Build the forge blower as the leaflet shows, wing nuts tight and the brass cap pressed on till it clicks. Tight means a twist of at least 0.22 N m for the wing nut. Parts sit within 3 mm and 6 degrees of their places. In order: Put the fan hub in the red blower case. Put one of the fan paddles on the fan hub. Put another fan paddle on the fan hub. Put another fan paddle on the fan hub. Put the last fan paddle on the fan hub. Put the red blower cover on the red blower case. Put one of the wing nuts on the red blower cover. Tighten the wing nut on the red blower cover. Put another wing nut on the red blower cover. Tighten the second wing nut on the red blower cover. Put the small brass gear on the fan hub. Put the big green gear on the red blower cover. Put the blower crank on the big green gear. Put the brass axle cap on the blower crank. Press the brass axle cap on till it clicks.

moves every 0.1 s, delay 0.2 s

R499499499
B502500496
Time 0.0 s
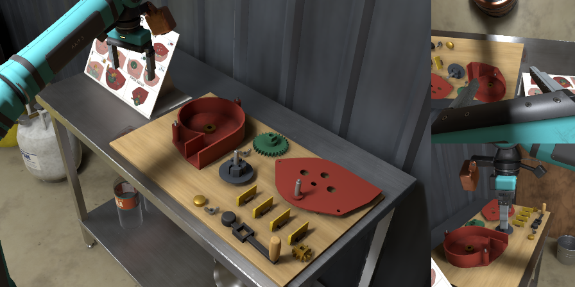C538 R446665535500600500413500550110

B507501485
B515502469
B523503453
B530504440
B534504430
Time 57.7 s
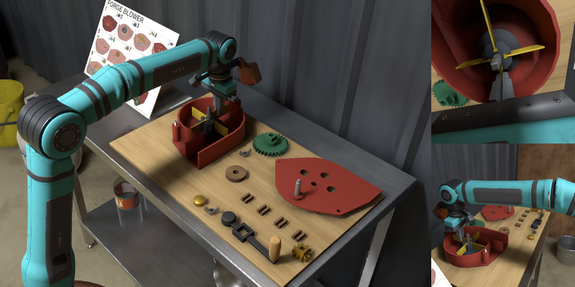C538 R504722566500600500433500574002

hold
hold
hold
R500499499500500500513
hold
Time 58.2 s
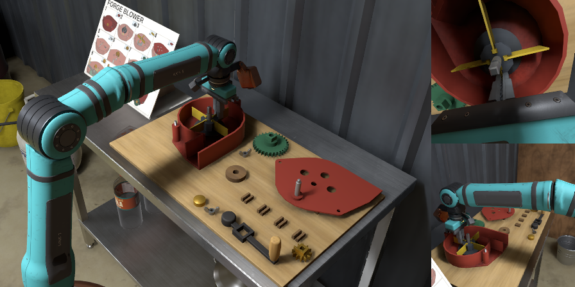C538 R504724566500600500432500574002

hold
hold
hold
R499499499
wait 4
R501498498
hold
hold
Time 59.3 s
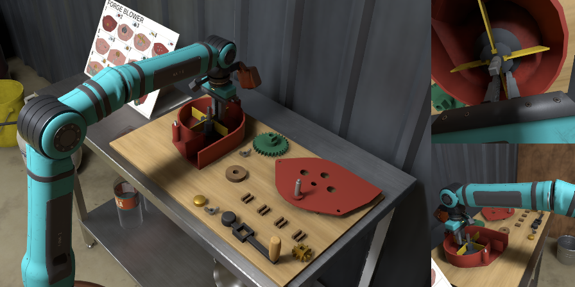C538 R504724566500600500432500574015

hold
hold
R499489498
R500478498
R501463497
R505457493500500500508
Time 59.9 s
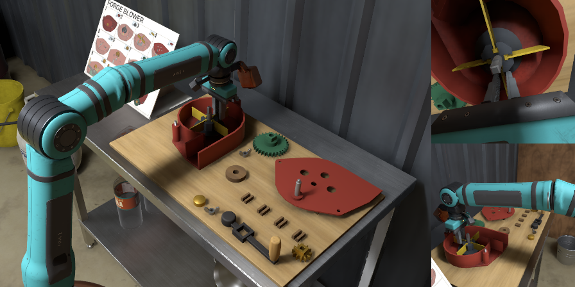C538 R504721566500600500432500574015

R518466480
R531482466500500500516
R542499456
R545506453500500500507
R545509453
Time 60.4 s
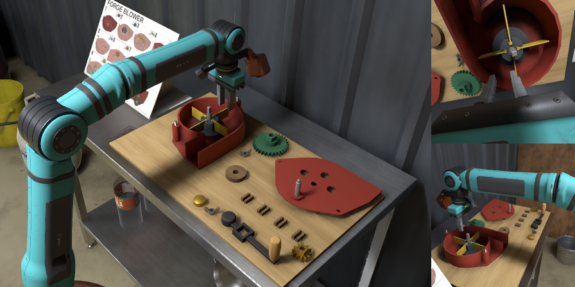C538 R513710556500600500433500574031

R544509453500500500508
R544509453
R545508453500500499507
R545509454
R545509454499500499508
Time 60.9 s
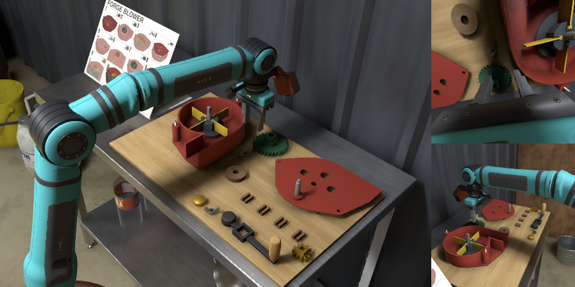C538 R533714536500600501433499574053

R544509454
R544508454499500500507
R544508454
R544509454500500500507
R544509454
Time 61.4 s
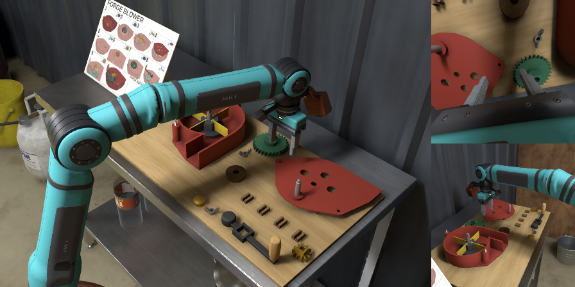C538 R553718516500600500433500574068

R542509456500500499504
R535508463
R527508471
R515507483
R506508493
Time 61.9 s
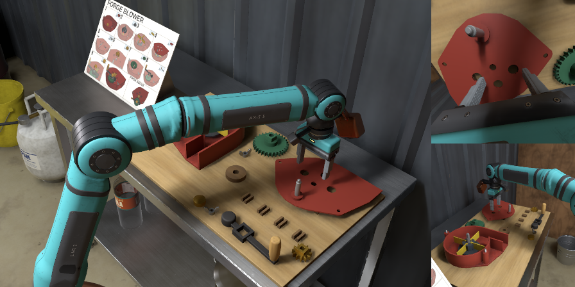C538 R571723498500600501433500574079

R500506499
hold
R499501500
hold
hold
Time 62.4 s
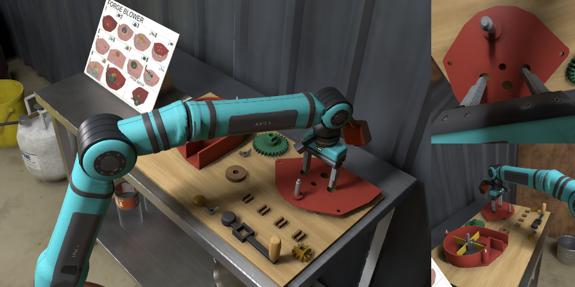C538 R573726496500600500433500574079

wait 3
R498498501
R498498502
hold
R498498501
hold
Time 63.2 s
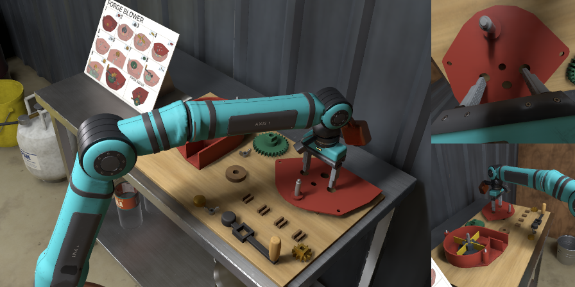C538 R573726496500600500433500574079

hold
R498505501
R499512501
R499515501
R499512500
R498506500
hold
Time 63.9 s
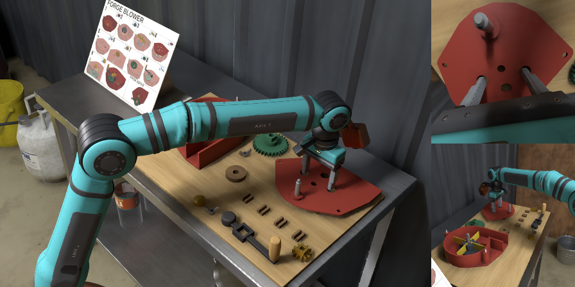C538 R573730497500600500433500574079

hold
R499498500500500500460
R499498500500500500460
R499499500500500500460
R499499500500500500490
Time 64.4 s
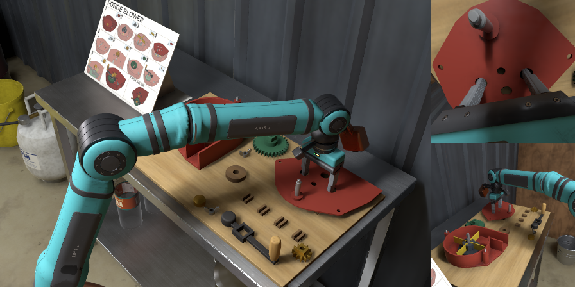C538 R572731497500600500433500574068

R499499500500500500490
R499499500500500500490
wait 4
R499490500
R497481502500501500500
R486471510500507500500
R472464520499515499500
R459462531499523499500
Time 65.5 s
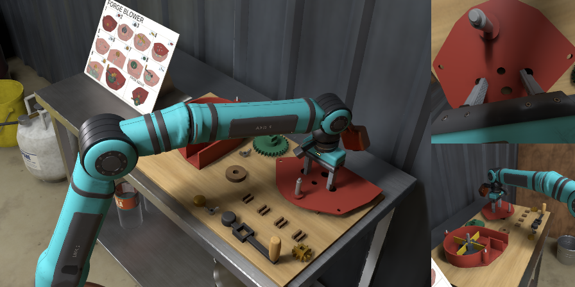C538 R572728497499600501434499576068

R453468538499526499500
R450473540500528500500
R449477541500529500500
R448477541500529500500
R448477541499529500500
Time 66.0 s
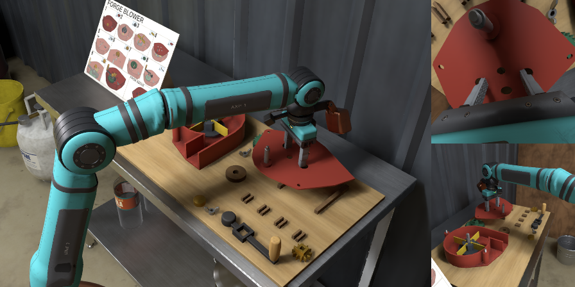C538 R553717513500600501471499596068

R448478541499528500500
R449478540500529501500
R449479540500529501500
R449479540500529501500
R449482541499528500500
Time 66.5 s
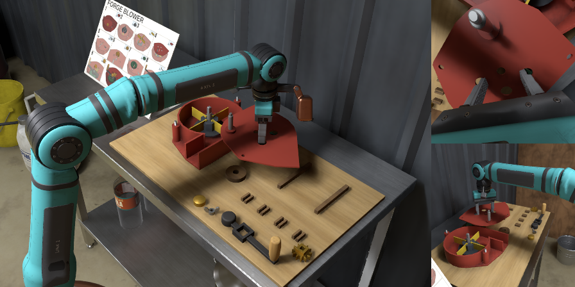C538 R530709530501600501518499598068

R448485541500528501500
R448488540500528501500
R450491539500528501500
R456492534500524501500
R465495528500519501500
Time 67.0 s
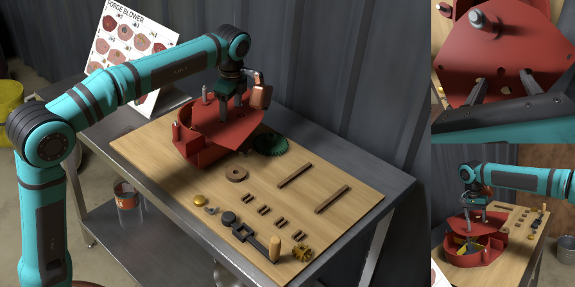C538 R508705548501600500560499580068

R479498516500511501500
R490502507
R498502500
hold
R500496499
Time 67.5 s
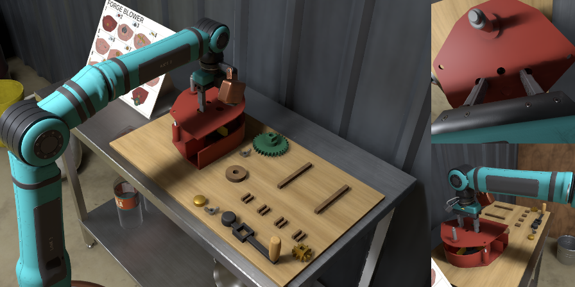C538 R499707556501600500574499568068

hold
R499495499500500501500
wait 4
R500494497500500501500
hold
hold
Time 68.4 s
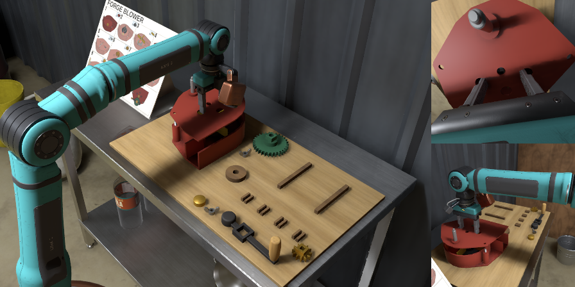C538 R499708556501600500574500568068

hold
hold
R500497499
R500499499500501501500
R500502499
R499502499
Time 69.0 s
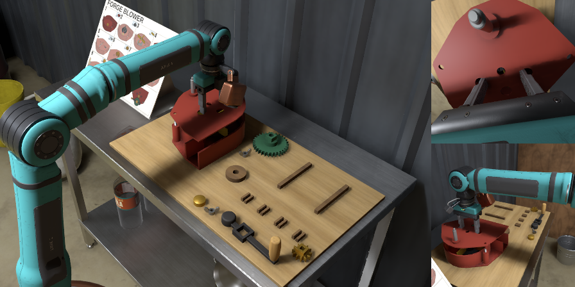C538 R499708556500600500574500568068

R499503498
R499504498
R499505498
R499504499
R499502499
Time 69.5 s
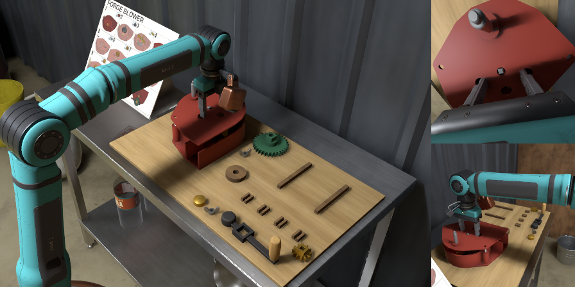C538 R499712556500600500574500567068

R499500499
R499500499
R499500499
hold
hold
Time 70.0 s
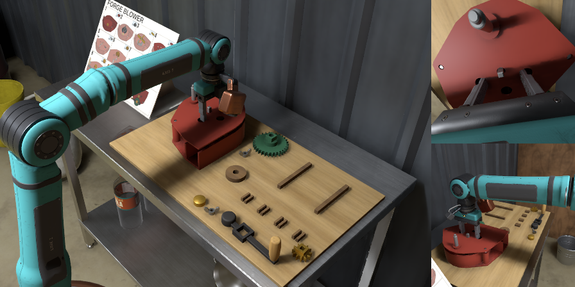C538 R499715556500600500574500567068

hold
hold
R500498498500499502500
R499500498
R499502499
R499500499
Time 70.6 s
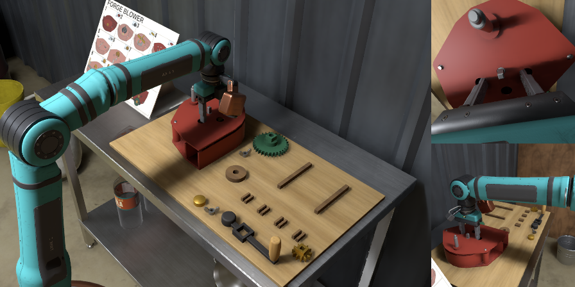C538 R499717556499600500574501568068

hold
hold
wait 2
R499500499500500500515
hold
hold
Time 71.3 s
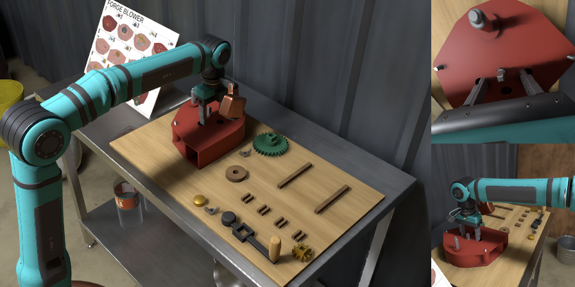C538 R499718556499600500574500568068

R500500499
hold
R500499499
hold
hold
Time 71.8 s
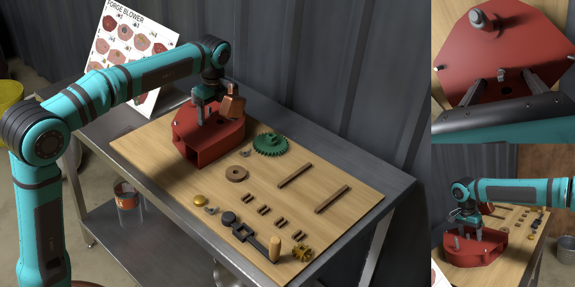C538 R499718555499600500574501568083

hold
R499489499
R499479498
R499467493500499500500
R500464485500497500492
R500475468500491500500
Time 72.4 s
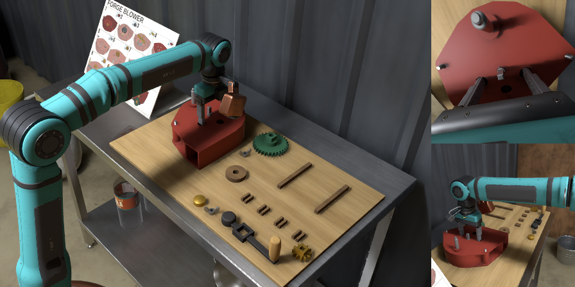C538 R499714555499600500574501568083

R499492452500486500486
R498505439500483500500
R498509436500482500493
R499509435500482500500
R499509436500482499493
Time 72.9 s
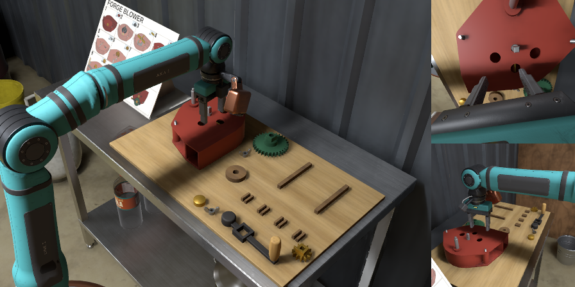C538 R499708538499600500561501579061

R499509436500482499500
R498510437500482499493
R499511437500482499500
R499512437500482499493
R499513437499482499500
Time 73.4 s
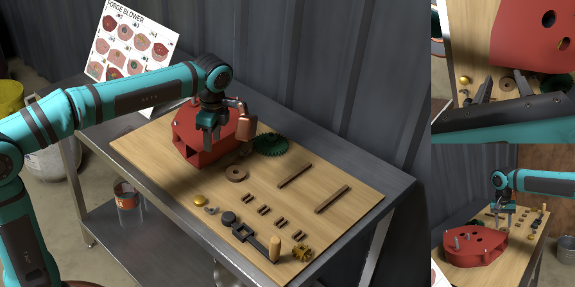C538 R499713510499600501537500593047

R498514438499482500494
R499514439499483500500
R499514441499484500497
R499513450499486499500
R498512461499489499500
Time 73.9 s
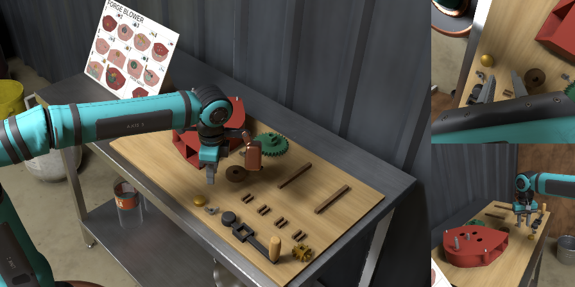C538 R499719483499600501510499599031

R499510477500493499500
R499509489
R499506498
R499504500
hold
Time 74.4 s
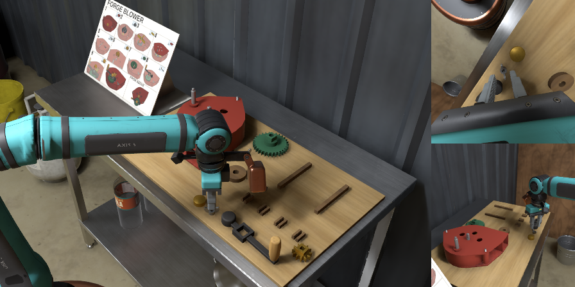C538 R498725470500600501497499600031

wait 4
R499499500
R499499501
hold
hold
hold
R499508500
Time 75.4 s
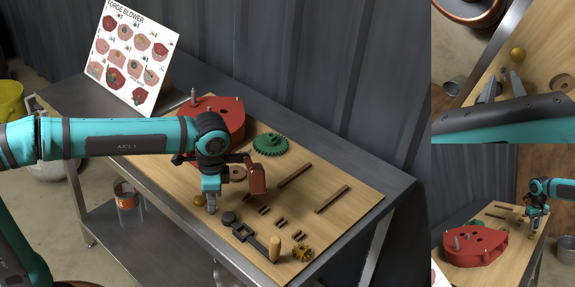C538 R498726471500600500497500600031

R499517500
R499522500
R499518500
R499510500
hold
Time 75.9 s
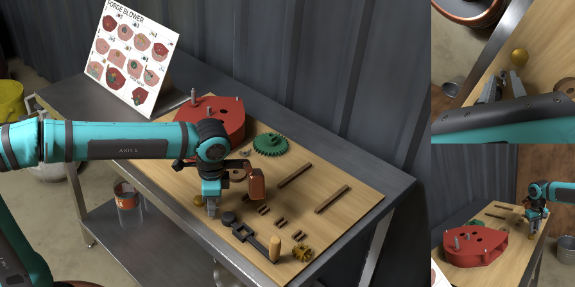C538 R498732471500600500497500600031

hold
R499499499500500500470
hold
hold
R499499500
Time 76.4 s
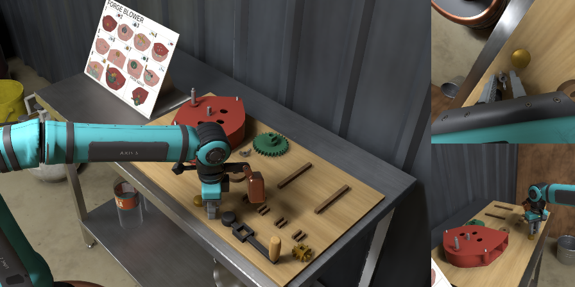C538 R498733471500600500497500600016

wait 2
R499490500
R498481502
R494471512500498500500
R490467525500496500500
R484470541500494500500
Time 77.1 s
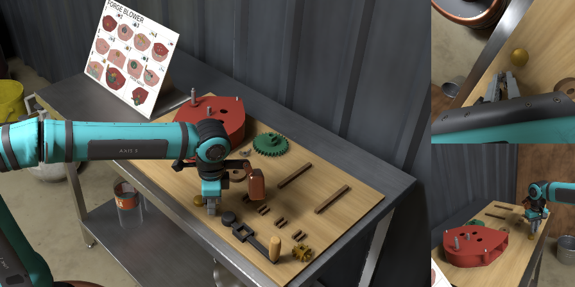C538 R498728472500600500497500600016

R481475552500493500500
R478480558500492500500
R477481560500491500500
R477482560501491501500
R477483561501491501500
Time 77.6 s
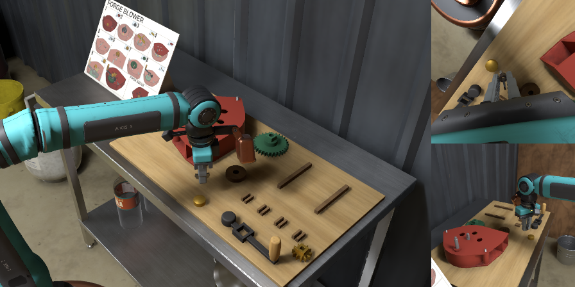C538 R490717493501600499486501599016

R477486561501491501500
R477488562501491500500
R477490562501491500500
R477490562501491500500
R477491562501491501500
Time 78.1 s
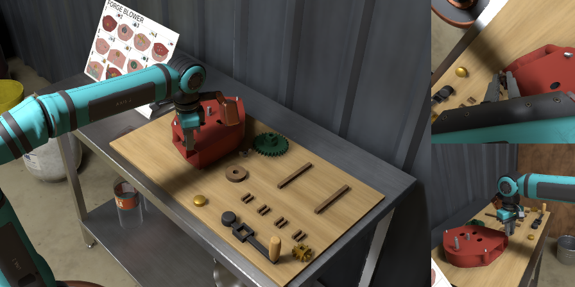C538 R480711520501600499473501596016

R478492559501491501500
R481494551501493501500
R485498539500494500500
R491502523
R496506510
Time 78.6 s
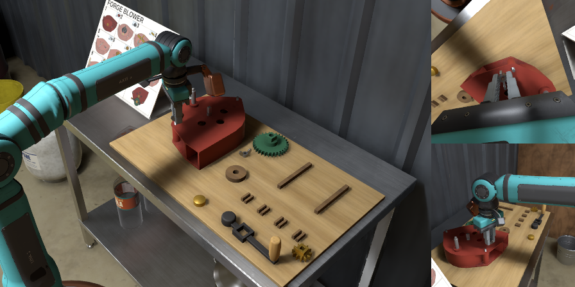C538 R472708544500600500461500592016

R499505502
R499503499
R499501499
hold
hold
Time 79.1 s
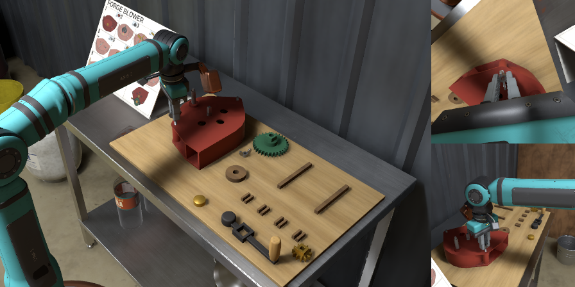C538 R471711547500600500460500592016

R500499499
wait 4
R500499498
hold
hold
hold
R499501499
R499503499
R499504499
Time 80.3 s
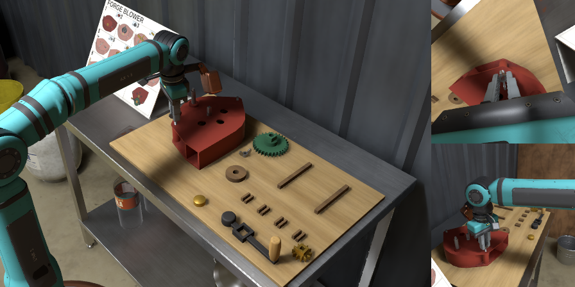C538 R471711547500600500460501592016

R499504499
R499503499
R500503499
hold
hold
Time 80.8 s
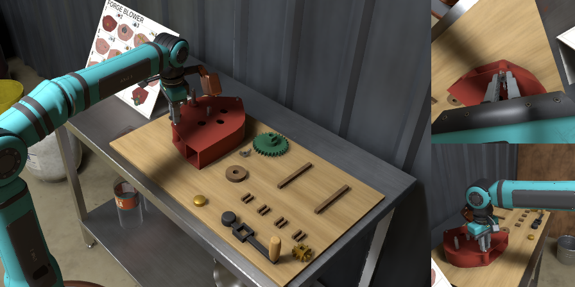C538 R471713547500600500460501592016

R499499499
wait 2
R499501499
R500503499
R500504499
R500502499501504500500
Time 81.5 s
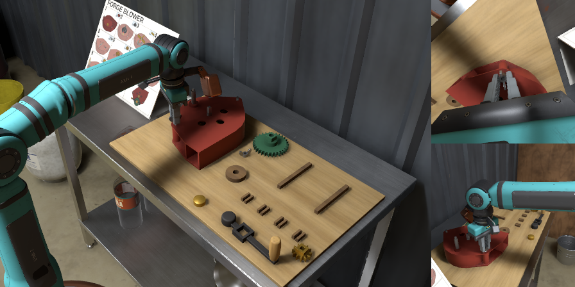C538 R471714547500600500460501592016

R499501499500523500500
R499501499500545500500
R499501499500562500500
R499501499500564500538
R499501499500546500500
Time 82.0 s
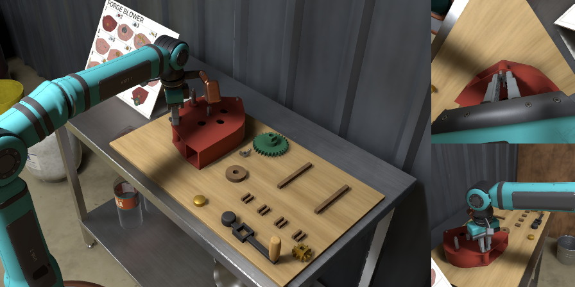C538 R471714547500600500501500600016

hold
R500499499500506500500
hold
hold
R499499499
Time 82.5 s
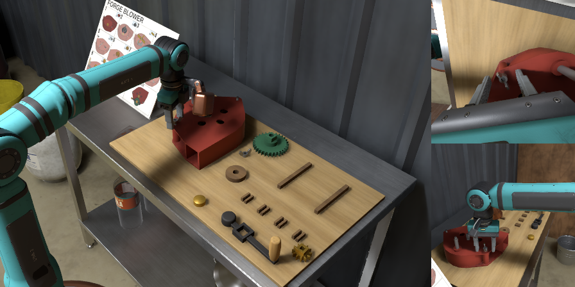C538 R471715547500600500541500591054

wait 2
R497493494
R496487489
R502487486
R509492485
R513498480500498500500
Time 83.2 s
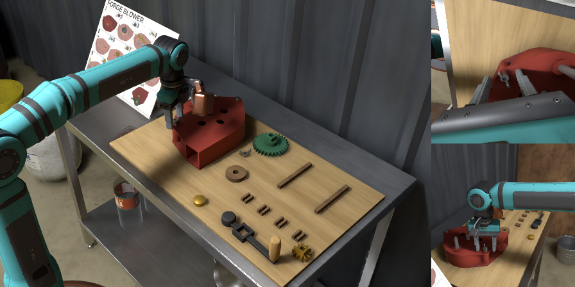C538 R470713545500600500541500591054

R508499473500497500500
R493499472500496500500
R479499478500496500500
R469499493500495500500
R467499508500495500500
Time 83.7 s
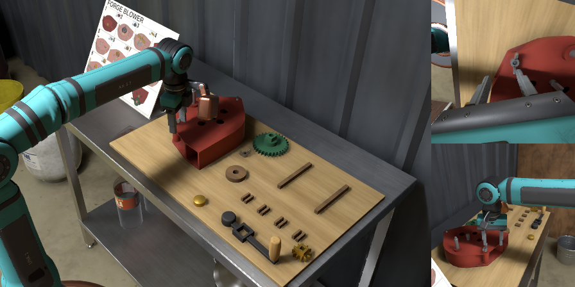C538 R472712535500600500538500593054

R477499521500495500500
R490500528500495500500
R510500525500495500500
R525499517500495500500
R533499502500495500500
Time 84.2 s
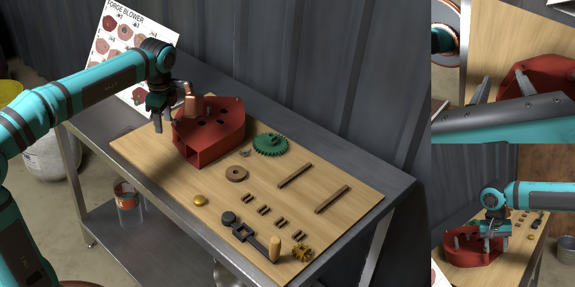C538 R463712541500600500531500595053

R534499488501495500500
R523499475501496500500
R508499470501496500500
R488499473500496499500
R474499482500495499500
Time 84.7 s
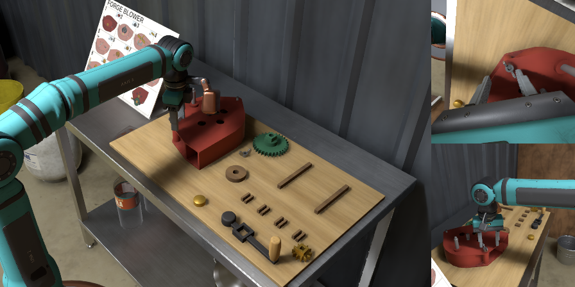C538 R475712539499600500524500597054

R467498497499495499500
R469499512499495500500
R482499524500495500500
R498500528500495501500
R517500523500495501500
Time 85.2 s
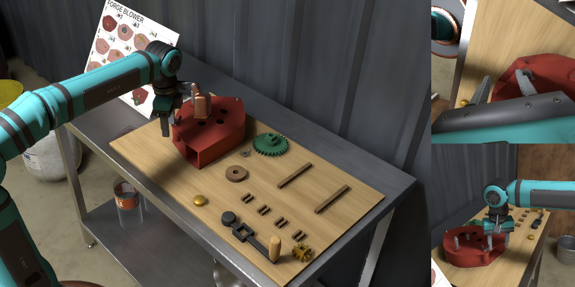C538 R464712536501600500517500599054

R529499514500495500500
R534500498501495500500
R531499484501495500500
R517499473501496500500
R500498470500496499500
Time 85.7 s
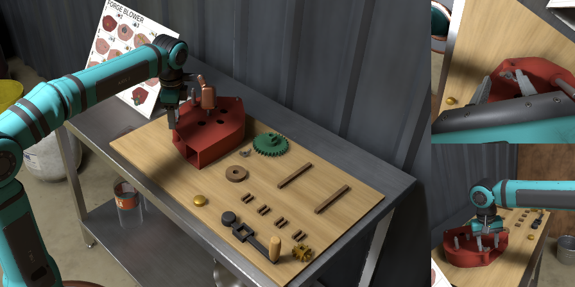C538 R473713543500600500509500600054

R481498476500496499500
R469499486499495499500
R467499502500495500500
R472499516500495500500
R489499525500495500500
